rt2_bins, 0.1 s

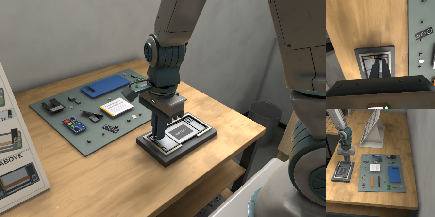R 412 9 43, 0 0 -100, 100 0 0, 7. Camera 33 378 479, 59 -58 -56, -67 -74 7

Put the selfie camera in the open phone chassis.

0 128 129 126 128 128 128 255
